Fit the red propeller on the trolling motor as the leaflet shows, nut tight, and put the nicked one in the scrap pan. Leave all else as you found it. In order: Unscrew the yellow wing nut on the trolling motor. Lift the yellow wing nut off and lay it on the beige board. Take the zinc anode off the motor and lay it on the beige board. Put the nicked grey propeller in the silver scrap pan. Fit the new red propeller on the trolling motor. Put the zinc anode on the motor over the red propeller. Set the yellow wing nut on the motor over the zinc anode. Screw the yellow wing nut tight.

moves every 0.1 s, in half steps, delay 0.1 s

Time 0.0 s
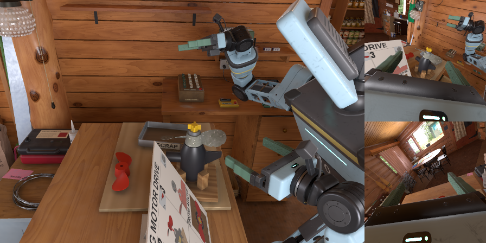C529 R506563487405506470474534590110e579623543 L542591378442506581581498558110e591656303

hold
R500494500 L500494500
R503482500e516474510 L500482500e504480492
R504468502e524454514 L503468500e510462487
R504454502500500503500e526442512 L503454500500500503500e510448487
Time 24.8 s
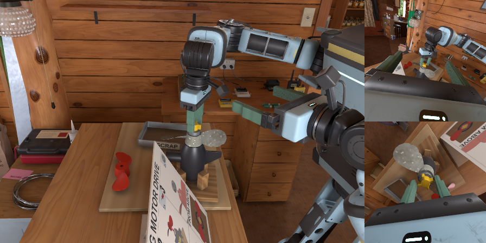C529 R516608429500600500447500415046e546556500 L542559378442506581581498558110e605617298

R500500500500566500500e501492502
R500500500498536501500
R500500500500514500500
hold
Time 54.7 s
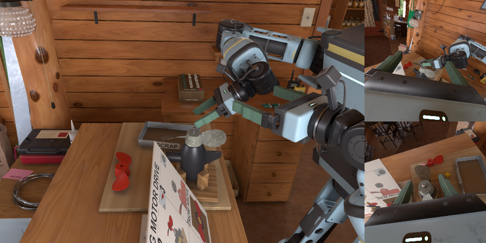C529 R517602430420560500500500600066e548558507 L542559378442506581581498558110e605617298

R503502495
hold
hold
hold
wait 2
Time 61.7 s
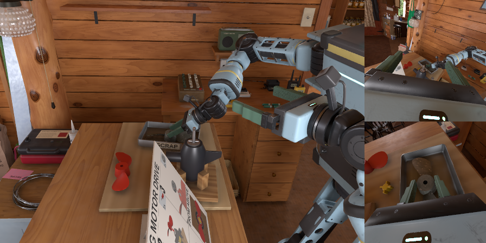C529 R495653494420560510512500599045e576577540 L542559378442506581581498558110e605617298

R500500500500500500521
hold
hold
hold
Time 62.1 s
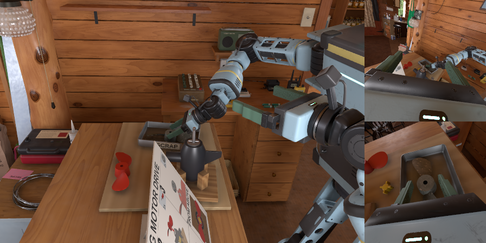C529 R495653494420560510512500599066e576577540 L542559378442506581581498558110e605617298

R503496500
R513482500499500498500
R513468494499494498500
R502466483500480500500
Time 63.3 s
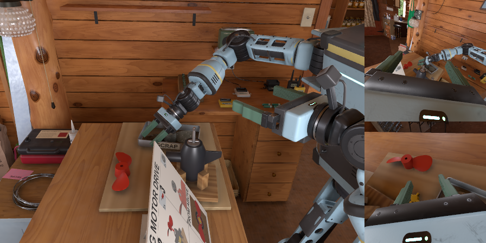C529 R472647466433558455444500583066e564573530 L542559378442506581581498558110e605617298

R436486410498448501500
R450480414498450501500e445516403
R463484424498454501500e461538413
R478494443498462501500e473546424
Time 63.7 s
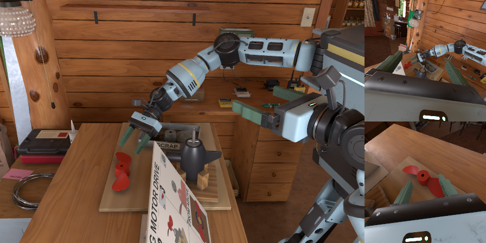C529 R459643447454557432417500556066e548571508 L542559378442506581581498558110e605617298

R492504460498470501500e483544439
R499504480500484500500
R501504494
hold
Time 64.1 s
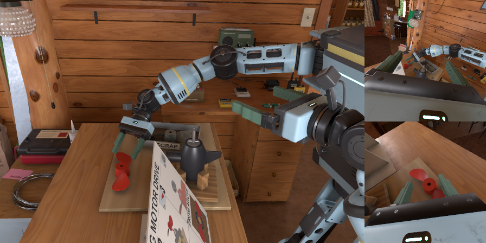C529 R458644440467557425409500540066e544579495 L542559378442506581581498558110e605617298

hold
hold
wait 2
R495514494504502499500
R490530488509504495500
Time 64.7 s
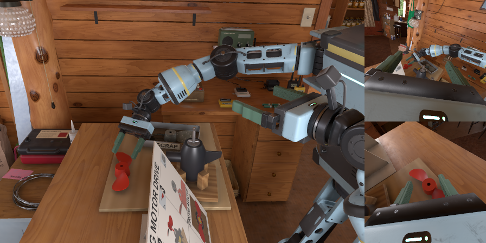C529 R458644440466557425409500541066e544579495 L542559378442506581581498558110e605617298

R490542488509504495500
R491542492507504496500
R496536495
R497526497
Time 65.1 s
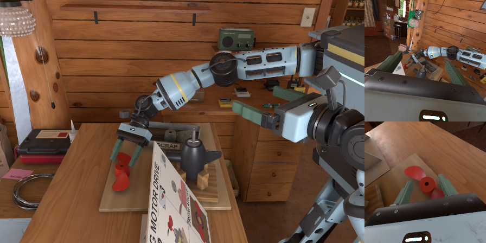C529 R456651438466562429410500543066e543584487 L542559378442506581581498558110e605617298

R500514500
hold
hold
hold
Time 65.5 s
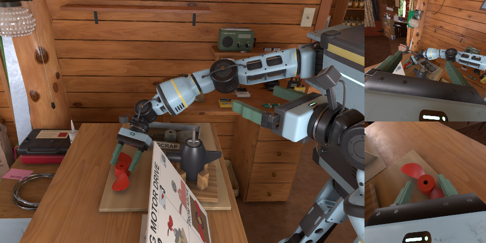C529 R455655438466562430410500543066e544588484 L542559378442506581581498558110e605617298

R500502500502500499460
R500502500502500499460
R500500500500500500460
R500500500500500500460
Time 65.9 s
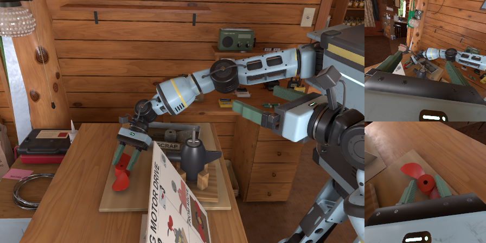C529 R455655438466563430410500544047e544588483 L542559378442506581581498558110e605617298

R500500500500500500490
R500500500500500500490
R500500500500500500490
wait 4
R497480500500504500500
R498462501500510500500
R499450508501518502500
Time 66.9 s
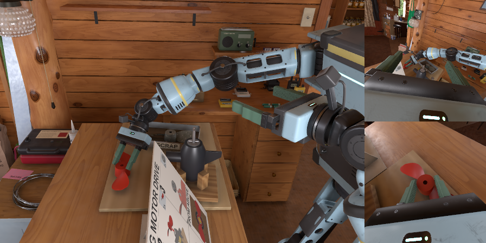C529 R455652438465563431411500545046e543586485 L542559378442506581581498558110e605617298

R506454511500526500500
R509450514498532501500
R515446518500540500500
R519444523500544500500
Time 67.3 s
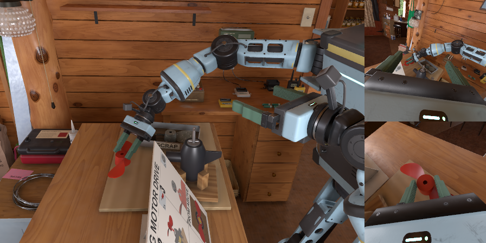C529 R456642440451563440422500563046e544571498 L542559378442506581581498558110e605617298

R521454522500538500500
R517470514499526498500
R512478508497520500500
R510482510500518500500e508476509
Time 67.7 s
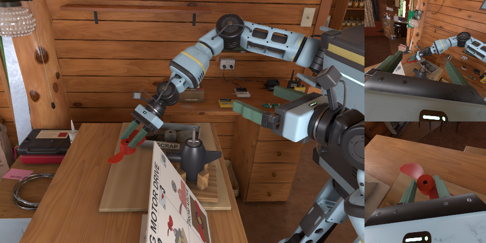C529 R460633444437563453441501581046e547554503 L542559378442506581581498558110e605617298

R515484511502518499500e509482514
R517482512502518499500
R515478508500518500500
R512482508500518500500
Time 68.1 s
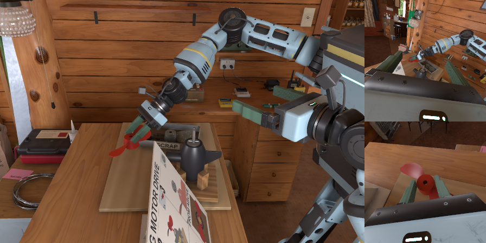C529 R463629447432563463452500588046e549549505 L542559378442506581581498558110e605617298

R513480510500518500500
R530464514500532500500
R553442521500552500500e520466517
R575430518500562500500e521474522
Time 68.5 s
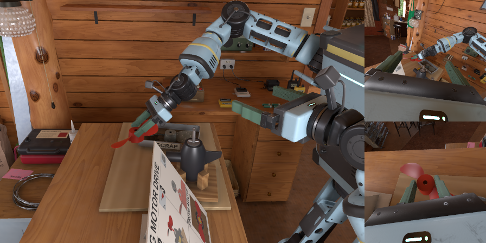C529 R468623449425563478471500596046e551544507 L542559378442506581581498558110e605617298

R584430511500562500500e511490514
R590434498500560500500e498508501
R594438482502556499500e485502473
R594442466500548500500e481480446
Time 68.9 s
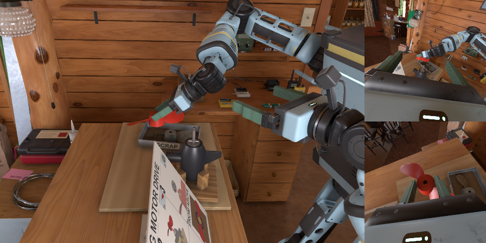C529 R487609451423563512516501599046e554541510 L542559378442506581581498558110e605617298

R593448449500540500500e479466421
R589454434500534500500e479462403
R582468424500528500500e483462389
R565484431500522500500e487478397
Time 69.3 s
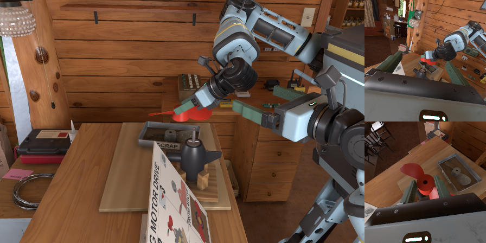C529 R506598440430563533543500590046e550535496 L542559378442506581581498558110e605617298

R542498444500516500500e489496421
R524512467500510500500e491506448
R508506485
hold
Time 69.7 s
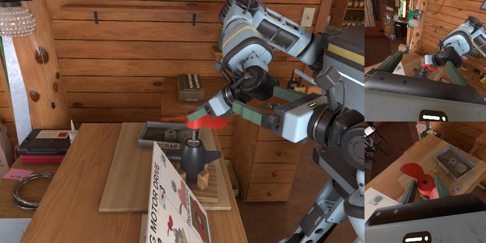C529 R515598430433563541552500585046e547533479 L542559378442506581581498558110e605617298

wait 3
R500500500
hold
hold
R500502500
R500504500
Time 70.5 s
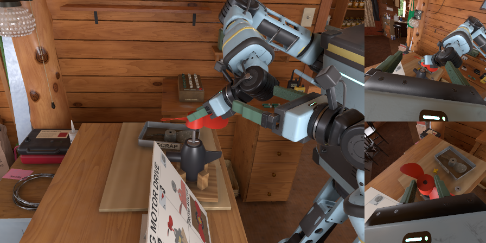C529 R515598430433563540552500586046e547533478 L542559378442506581581498558110e605617298

R500506500500502500500
R500508500
R500508500
R500508500
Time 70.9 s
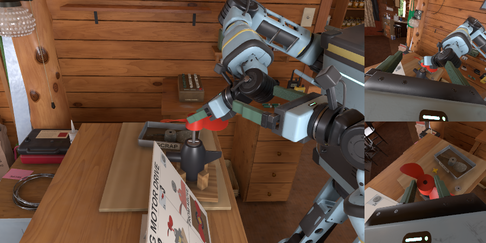C529 R515600430434563541553500585046e547534478 L542559378442506581581498558110e605617298

R500510500
R500510500
R500510500
R502510499
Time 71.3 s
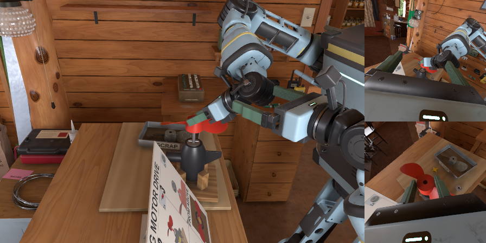C529 R514602430434563541553500585046e546535477 L542559378442506581581498558110e605617298

R502512499
R500510500
R500510500
R500510500
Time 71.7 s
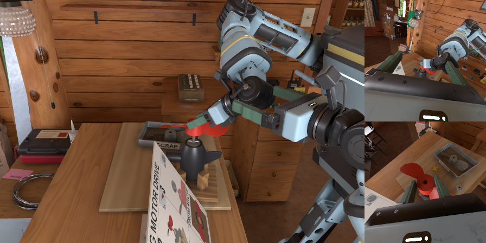C529 R515604430434563541553500585046e546536477 L542559378442506581581498558110e605617298

R500510500
R500510500
R500512500
R500512500
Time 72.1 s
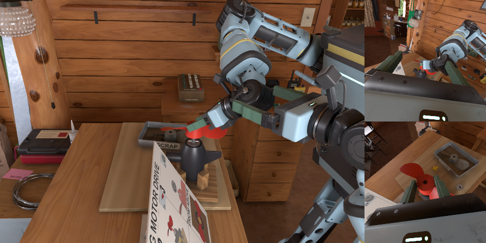C529 R515607430434563541553500585046e545538476 L542559378442506581581498558110e605617298

R500510500
R500510500
R500510500
R502510499
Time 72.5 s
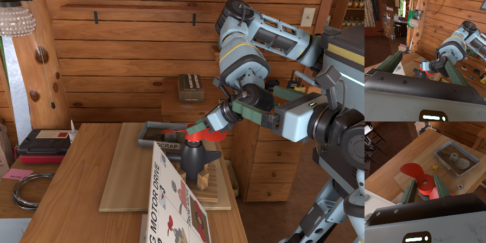C529 R514609430434563541553500585046e545539476 L542559378442506581581498558110e605617298

R502510499
R500510500
R500510500
R500512500
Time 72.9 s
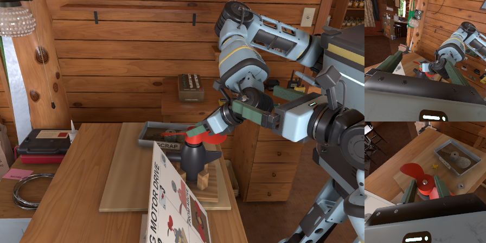C529 R514611430434563541553500585046e544541475 L542559378442506581581498558110e605617298

R500512500
R500510500
R500510500
R501510502
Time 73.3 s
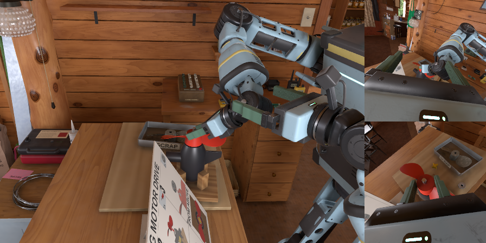C529 R514614430434563541553500585046e544542475 L542559378442506581581498558110e605617298

R501512502
R500500500
hold
hold
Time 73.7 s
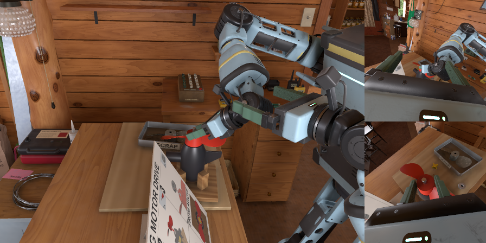C529 R515614430434563541553500585046e544542474 L542559378442506581581498558110e605617298

hold
hold
hold
R501500502500500500520
hold
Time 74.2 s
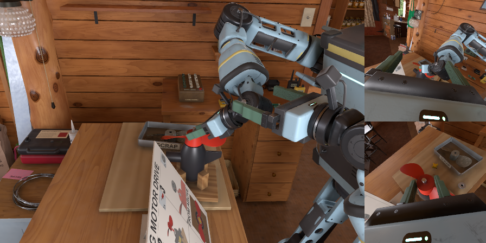C529 R514614430434563541553500585046e544542475 L542559378442506581581498558110e605617298

hold
hold
R503492497
R508474494
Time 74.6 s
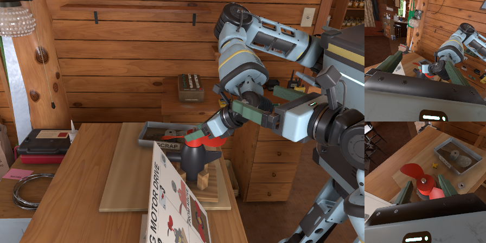C529 R515614430434563541553500585066e544542475 L542559378442506581581498558110e605617298

R509460492500496500500
R503456497500490500500
R486466514500478500500
R457478539500466500500
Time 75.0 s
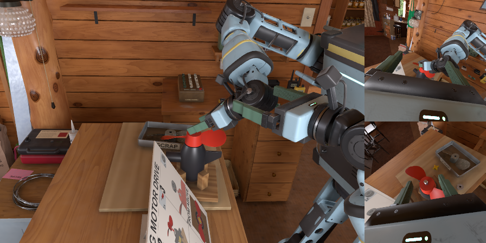C529 R516606429431563537548500588066e545538477 L542559378442506581581498558110e605617298

R437490562500458500490
R430500579500456500500
R438510588500454500500e554518647
R452522592500452500500e570532650
